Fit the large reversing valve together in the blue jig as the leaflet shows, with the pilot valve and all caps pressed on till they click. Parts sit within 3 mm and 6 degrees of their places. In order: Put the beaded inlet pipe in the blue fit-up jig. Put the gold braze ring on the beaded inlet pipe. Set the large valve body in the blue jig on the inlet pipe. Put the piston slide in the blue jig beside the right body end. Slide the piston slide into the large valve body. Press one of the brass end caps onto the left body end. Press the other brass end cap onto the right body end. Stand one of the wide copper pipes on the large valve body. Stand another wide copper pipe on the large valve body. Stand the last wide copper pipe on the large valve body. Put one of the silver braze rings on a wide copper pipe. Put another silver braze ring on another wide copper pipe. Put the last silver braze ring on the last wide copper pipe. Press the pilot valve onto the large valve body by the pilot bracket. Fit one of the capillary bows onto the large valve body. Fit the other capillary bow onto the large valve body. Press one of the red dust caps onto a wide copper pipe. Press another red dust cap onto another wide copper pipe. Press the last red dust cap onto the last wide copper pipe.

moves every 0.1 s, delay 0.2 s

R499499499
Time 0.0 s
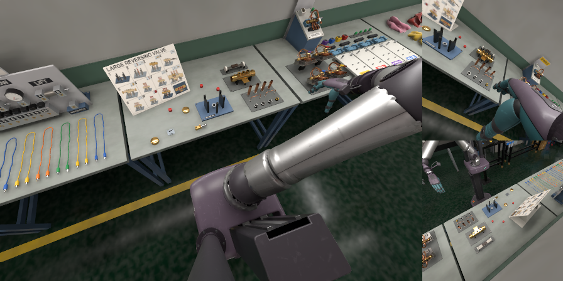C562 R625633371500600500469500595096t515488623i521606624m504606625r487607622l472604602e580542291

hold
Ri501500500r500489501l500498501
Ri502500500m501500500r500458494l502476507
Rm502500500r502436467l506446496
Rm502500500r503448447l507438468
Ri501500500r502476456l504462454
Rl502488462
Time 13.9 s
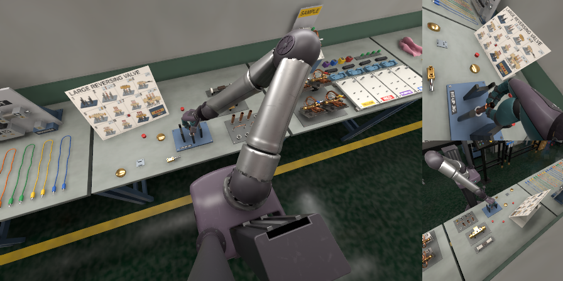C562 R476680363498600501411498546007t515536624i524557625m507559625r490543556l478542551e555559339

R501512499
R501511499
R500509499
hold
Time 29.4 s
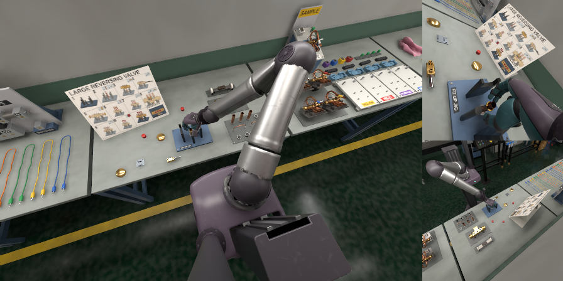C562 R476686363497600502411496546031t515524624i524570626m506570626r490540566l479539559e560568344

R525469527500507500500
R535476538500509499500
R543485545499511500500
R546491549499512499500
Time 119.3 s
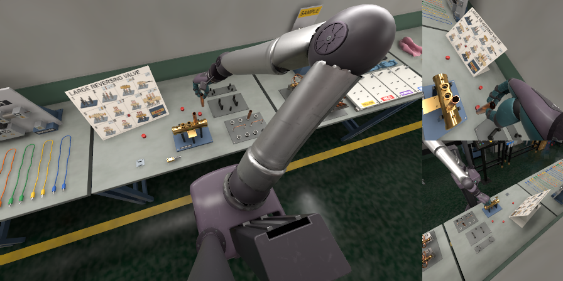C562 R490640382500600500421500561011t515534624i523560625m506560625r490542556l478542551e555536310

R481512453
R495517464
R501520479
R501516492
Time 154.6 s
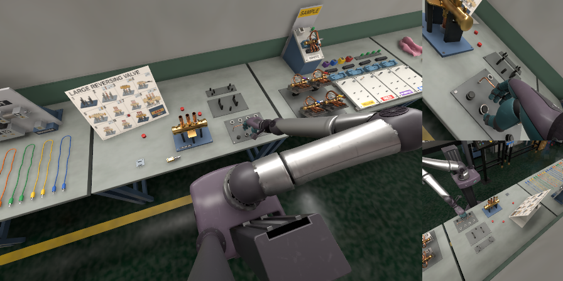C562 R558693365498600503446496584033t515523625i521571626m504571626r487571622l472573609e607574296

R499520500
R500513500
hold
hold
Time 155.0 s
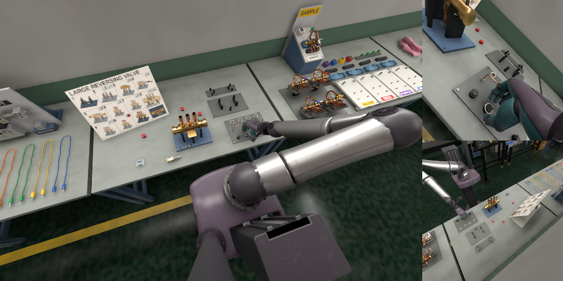C562 R557699365498600503446496584033t515523625i521571626m504571626r487571622l472573609e608578299

hold
Rt500507500i500493500m500493500r500493500l500494500
Rt500503500i499498500m500499500
Rt500505499i499497499m500498499r500493500l500494500
Rt500505500i500494500m500494500r500494499l500495500
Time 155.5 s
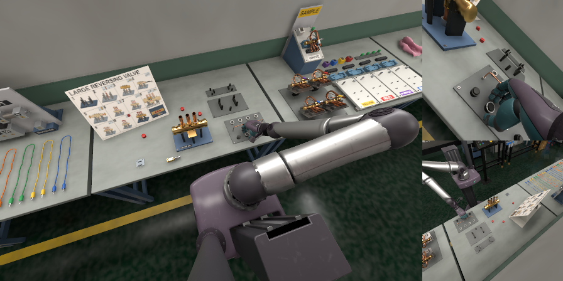C562 R557700365498600503446496584031t515524625i521570626m504570626r487570622l472572609e609580300

Ri500495500m500495500l500495500
Ri500496500m500495500
Rt500503499i500499499m500500499r500498500l500497500
Rt501504498
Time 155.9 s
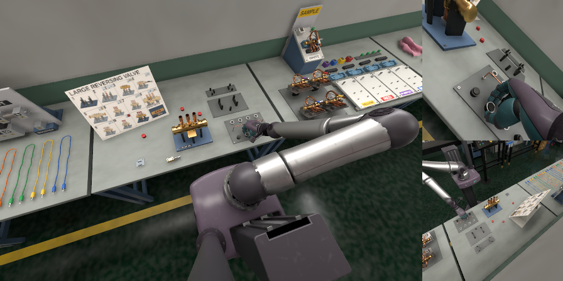C562 R557700365498600503446496584021t515529625i521564626m504564626r487561621l472564609e609579300

hold
Rt500503499
hold
hold
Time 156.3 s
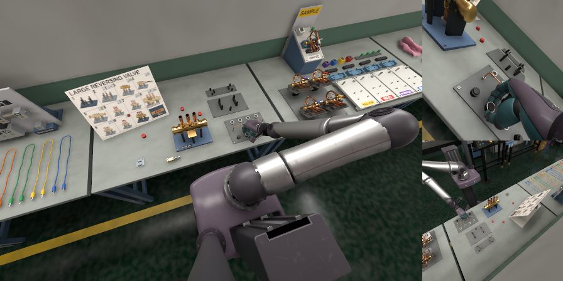C562 R557700365498600503446496584021t515529624i521565625m504565625r487560621l472561609e609579300

R499497499
R499494499
R499488499
R500486499
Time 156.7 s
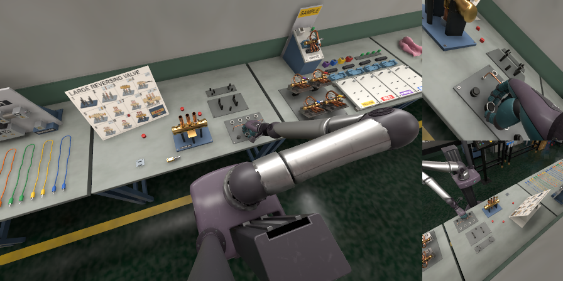C562 R557700365498600503446496584021t515529624i521565625m504565625r487559621l472561609e609579300

R500488499
hold
hold
hold
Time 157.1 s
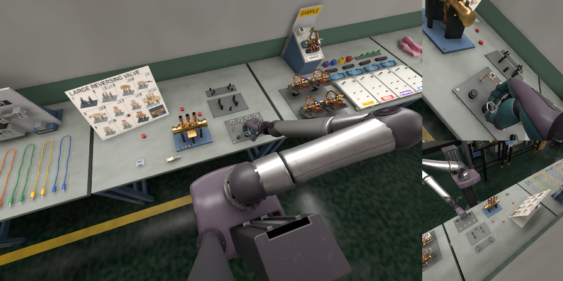C562 R558696364498600503446496584021t515529624i521565625m504565625r487559621l472561609e608576298

R496491500
R492480500
R486464499
R481453499
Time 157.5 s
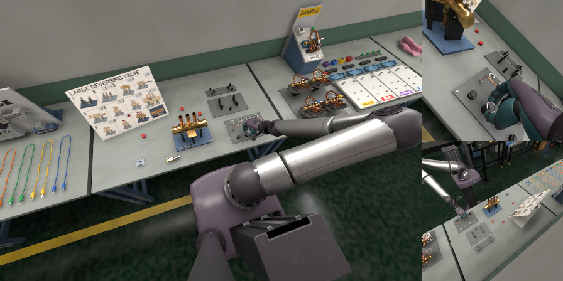C562 R557694365498600503446496584021t515529624i521565625m504565625r487559621l472561609e608575297

R478444499500499500500
R477440499
R477439498500499501500
R476439498
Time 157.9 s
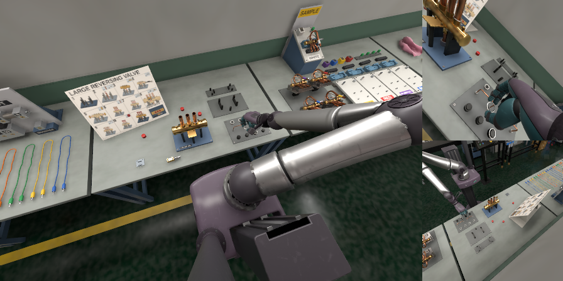C562 R551678365498600503446496584021t515529624i521565625m504565625r487559621l472561609e601563294

R473440498
R469442499500499500500
R461448499
R454455499500498500500
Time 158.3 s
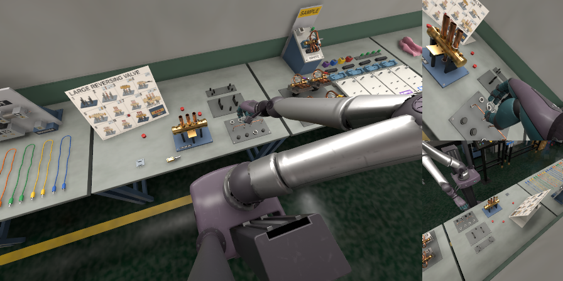C562 R543657364498600504445496584021t515529624i521565625m504565625r487559621l472561609e591549284

R445467499
R440478498501498501500
R436488498
R435495499501498501500
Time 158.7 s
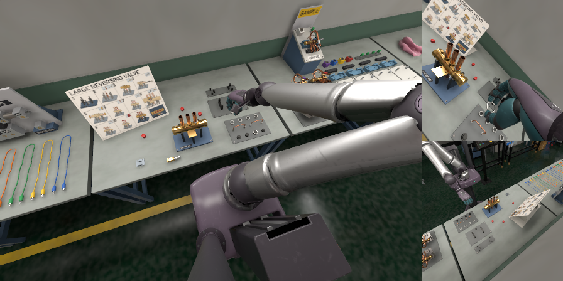C562 R527643364498600503444496583021t515529624i521565625m504565625r487559621l472561609e578538279

R438499499
R442501499
R449501499500499501500
R456501498
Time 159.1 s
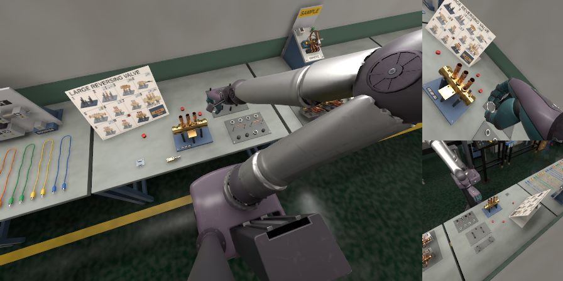C562 R505641363498600504442495582021t515529624i521565625m504565625r487559621l472561609e562531286

R462502498
R465502499501499500500
R467504499
R468505499
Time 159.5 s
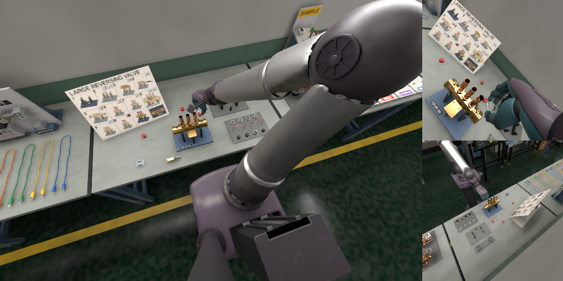C562 R490642363497600504442495581021t515529624i521565625m504565625r487559621l472561609e547528291

R470506498501499500500
R473508498
R480513498500499500500
R489516499
